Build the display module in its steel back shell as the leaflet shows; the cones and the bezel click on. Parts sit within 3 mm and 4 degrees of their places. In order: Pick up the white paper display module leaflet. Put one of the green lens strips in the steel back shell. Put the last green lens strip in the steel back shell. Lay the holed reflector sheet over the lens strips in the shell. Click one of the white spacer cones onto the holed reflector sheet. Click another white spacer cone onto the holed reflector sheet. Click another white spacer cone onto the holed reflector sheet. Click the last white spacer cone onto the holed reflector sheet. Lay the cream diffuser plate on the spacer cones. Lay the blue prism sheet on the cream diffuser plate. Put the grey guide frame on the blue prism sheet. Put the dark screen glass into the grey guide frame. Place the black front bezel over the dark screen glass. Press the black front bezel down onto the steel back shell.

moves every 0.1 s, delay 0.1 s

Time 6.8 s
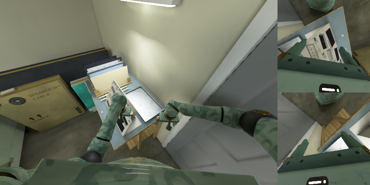C548 R547661318500600500400500507110e603576282 L474656327500600499400500508110e452612259 E504548

hold
R500487500 L495493503504502498500
R500469500500500500460 L487484508509506496500
R499457499500500500460 L481478511513508494500
R499454499500500500460 L480476512514509494500
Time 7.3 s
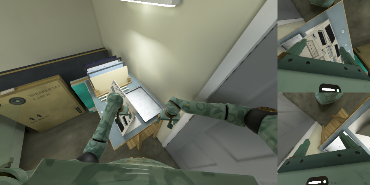C548 R547652318500600500400500507083e604572283 L470651329504600508401503513110e449613258 E504548

R500454499500500500470 L480476512513509494500
R500455500 L481474512513510495500
R500467500 L481472513513511496500
R500485499 L480471513513511496500
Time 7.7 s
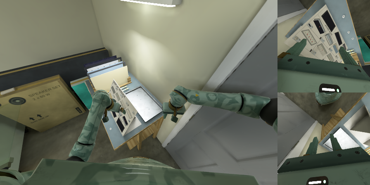C548 R547633318500600501400500507040e609561285 L462640335516595527405508529110e437614255 E504548

L479469512512512496500
L479467512512512498500
L479464513511512499500
L478461513510513500500
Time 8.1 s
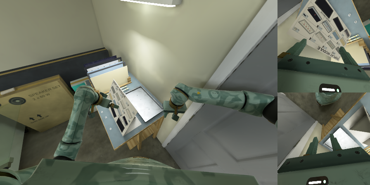C548 R547631318500600500400500507040e610559285 L453626341526588540412505547110e426613256 E504548

L477458513508513501500
L478457512505511503500
L478457511502509504500
L478457510499508505460e467468533
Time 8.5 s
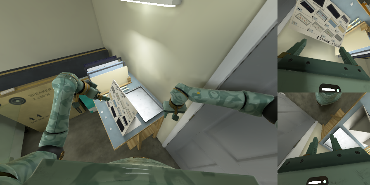C548 R547631318500600500400500507040e610559285 L443607346532584543422497562110e413606265 E504548

L478457508494505506460e463458535
L479457506490502507460e459446535
L479459504488499507462
L479462502486495506500
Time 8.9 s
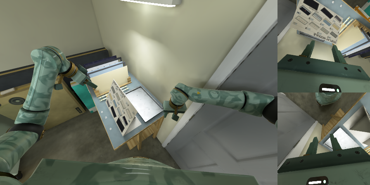C548 R547631318500600500400500507040e610559285 L434589350525591533426496567044e397588280 E504548

L480466500486492505500e472436517
L481470499487491504500e478441510
L482474498488489504500e486449507
L482476497489487504500e490456503
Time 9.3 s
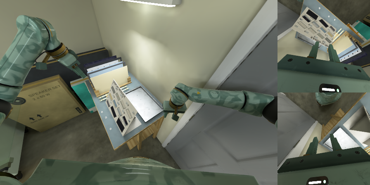C548 R547631318500600500400500507040e610559285 L424575350514598515418503558032e385560288 E504548

L481478496491486504500e492461500
L479480496493485504500e492466496
L478483496496484504500e493472495
Re500500500 L477485496499484505500e493478492
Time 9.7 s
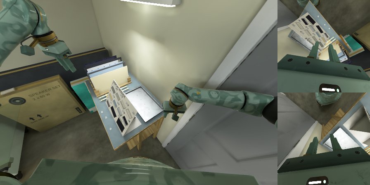C548 R547631318500600500400500507040e610559285 L415566349506600505407504537032e381542289 E504548

R500499500 L483489497500489504500e495485493
L493495498500495502500
hold
hold
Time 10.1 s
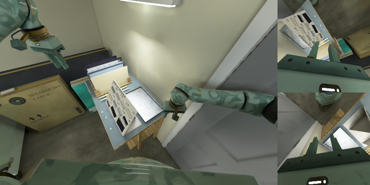C548 R547631318500600500400500507040e610559285 L410562348501600505403499524032e379536286 E504548

hold
L500500499
B500502498
B500506494
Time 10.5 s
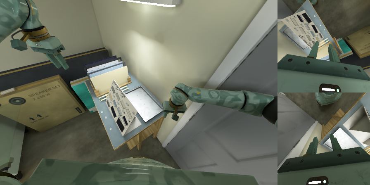C548 R547631318500600500400500507040e610559285 L410562348501600505403499524032e379536286 E504548

B501512487
B502518481
B503523475
B503528470
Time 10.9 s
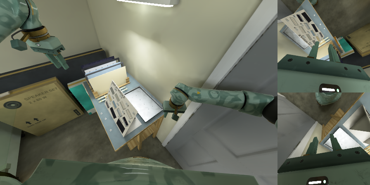C548 R547631318500600500400500507040e610559286 L410562348500600505403499524032e379536285 E504548

B504533464
B504538459
B505542455
B506545452
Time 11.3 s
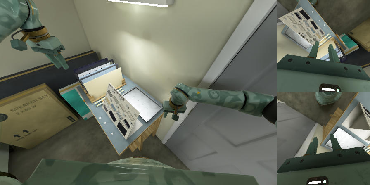C548 R547631318500600500400500507040e611559287 L410562348500600505403499524032e379536284 E504548

B506548449
B506550446
B507551445
B507552444
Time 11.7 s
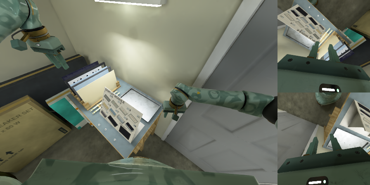C548 R547631318500600500400500507040e612559287 L410562348501600505403499524032e380536283 E504548

B507553444
B506552444
B506550446
B506548448
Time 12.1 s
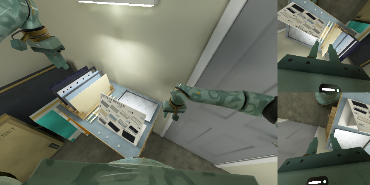C548 R547631318500600500400500507040e612559287 L410562348501600505403499524032e381536283 E504548

B506546451
B505543454
B505539458
B504535463
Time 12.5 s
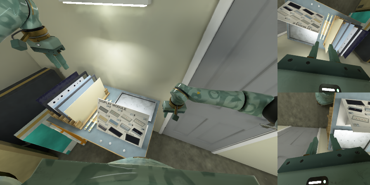C548 R547631318500600500400500507040e611559286 L410562348501600505403499524032e380536284 E504548

B503530468
B503525473
B502519479
B501514485
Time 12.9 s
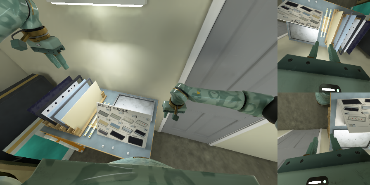C548 R547631318500600500400500507040e611559286 L410562348501600505403499524032e380536285 E504548

B501508492
hold
hold
hold
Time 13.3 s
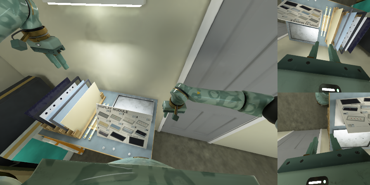C548 R547631318500600500400500507040e610559285 L410562348501600505403499524032e379536286 E504548

hold
hold
hold
hold
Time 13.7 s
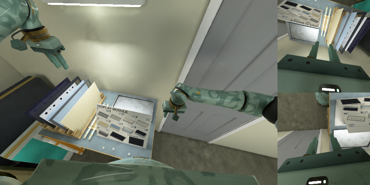C548 R547631318500600500400500507040e610559285 L410562348501600505403499524032e379536286 E504548

hold
hold
R500501500 L500501499
R500505500e500501502 L500505499e499501498
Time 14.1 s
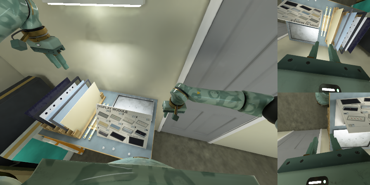C548 R547631318500600500400500507040e610559285 L410562348501600505403499524032e379536286 E504548

R500510499e500504503 L500510500e498503498
R500514499e500510502 L500514500e499508498
R500518500e499513502 L500518500e499513498
R500523500e499515502 L500523499e498516498
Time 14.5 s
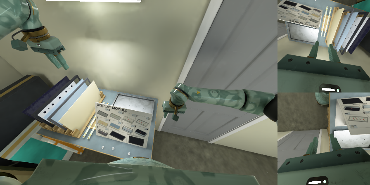C548 R547631318500600500400500507040e610557286 L410563348501600505403499524032e378533285 E504548

R500522500e499516502 L500522500e499516498
R500521499e500517502 L500520500e499516499
R500521499e500518502 L500520499e499518499
R500522500e500519502 L500522499e499520499
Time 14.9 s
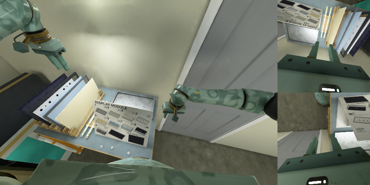C548 R547633318500600500400500507040e609555286 L410564348501600505403499524032e378531284 E504548

R500521500e500519502 L500522500e499520500
R500521499e500519501 L500521500e500520500
R500519499e500518501 L500519499e500518500
R500518500e500517502 L500518499e500518500
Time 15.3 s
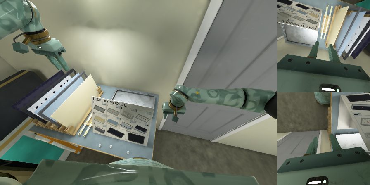C548 R547633317500600500400500507040e609554287 L410564348501600505403499524032e377531284 E504548

R500521500e500519502 L500521499e500520500
R500521499e500520502 L500521500e500520500
R500521499e500520502 L500521500e500520501
R500521500e500520502 L500521500e500520501
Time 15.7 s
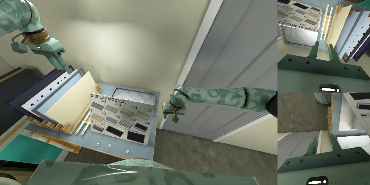C548 R547633317500600500400500507040e609553287 L410564347501600505403499524032e377530283 E504548

R500521500e500520502 L500521499e499520500
R500521499e500520502 L501521499e499520500
R500521499e500519502 L501521500e499520501
R500519500e500517502 L500518500e500518501
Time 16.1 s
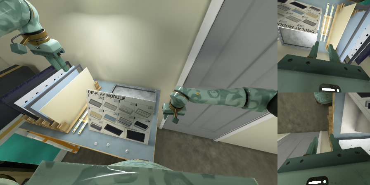C548 R547633316500600500400500507040e609552287 L410564346501600505403499524032e376529282 E504548

R500517500e500516502 L500517499e499517500
R500516500e501516502 L500517499e499516500
R500518500e501517503 L500518499e499517501
R500521500e501519503 L500520500e499520501
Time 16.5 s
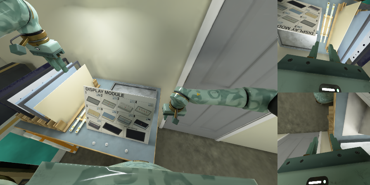C548 R547633315500600500400500507040e609552287 L410564345501600505403499524032e376529281 E504548

R500521499e501519503 L500520500e499520501
R500519499e501518503 L500519500e499519501
R500515500e501516503 L500516499e499518501
R500511500e502512503 L500512499e499515501
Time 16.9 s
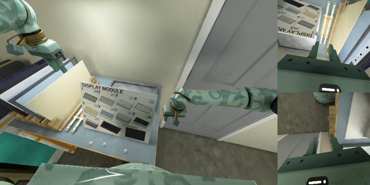C548 R547633313500600500400500507040e609551286 L410564343501600505403499524032e375528280 E504548

R501507499e501506503 L500507499e500509500
R501503499
hold
hold
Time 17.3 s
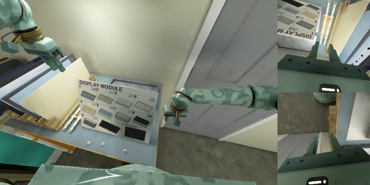C548 R547630312500600500400500507040e610549286 L409561342501600505403499524032e375528279 E504548

hold
hold
R498479500499505501500
R497456500497511502500
R497447500496513502500
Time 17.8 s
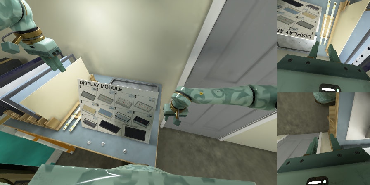C548 R547627312499600500400499510040e610548286 L409562342501600505403499524032e375528279 E504548

R497448500496513501500
R496448500496514501500
R495448500495516502500
R495452500495517503500
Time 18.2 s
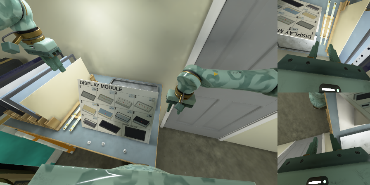C548 R545604312496600495405498530040e612537285 L409562342501600505403499524032e375528279 E504548

R495457501495516502500
R495464502494516502500
R494470503494517502500
R493477503494517502500
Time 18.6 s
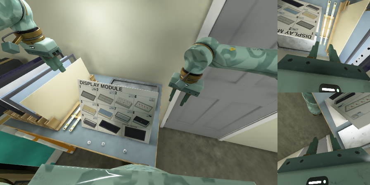C548 R543585313491599489415498553040e612529285 L409562342501600505403499524032e375528279 E504548

R493482503493516502500
R493486503493516502500
R491488504493516502500
R490489505493516502500
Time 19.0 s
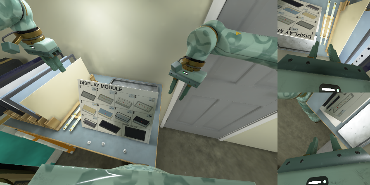C548 R540577315484597482431502573040e610528286 L409562342501600505403499524032e375528279 E504548

R489490506493516502500
R487489507493516502500
R485488509493516501500
R482485511492515501500
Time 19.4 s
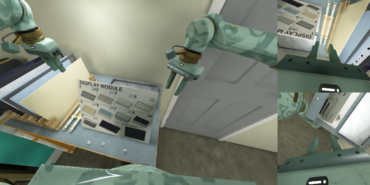C548 R535572318476594477451509587040e607528289 L409562342501600505403499524032e375528279 E504548

R477482513492515501500
R470480514492516501500
R464480516492516501500
R458484517492515501500
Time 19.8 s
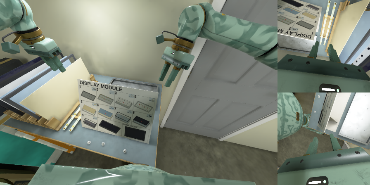C548 R525564323469591472473520594040e598526295 L409562342500600505403499524032e375528279 E504548

R453488517492515500500
R450495514493515500500
R450502512493515501500
R452510509492515502500
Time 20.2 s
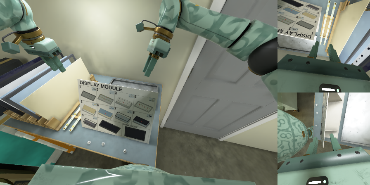C548 R505559331462587468494532595040e580525302 L409562342501600505403499524032e375528279 E504548

R454516507492515502500
R457522506492515503500
R462525504492514503500
R475520502494510502500
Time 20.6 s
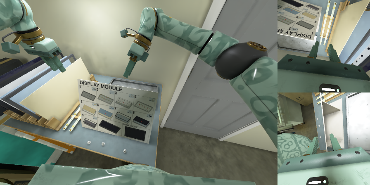C548 R485566335453581467514545588040e564532305 L409562342501600505403499524032e375528279 E504548

R487511501497505501500
R495505500
hold
hold
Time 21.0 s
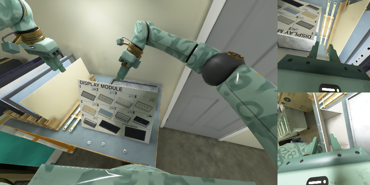C548 R477571335448578466522551584040e559537305 L409562342501600505403499524032e375528279 E504548

hold
R494509495
R488519491
R486522490
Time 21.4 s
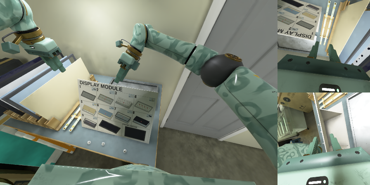C548 R475574334448579466521550584040e559538305 L409562342501600505403499524032e375528279 E504548

R487520491
R490516493
R493510495
R497505497
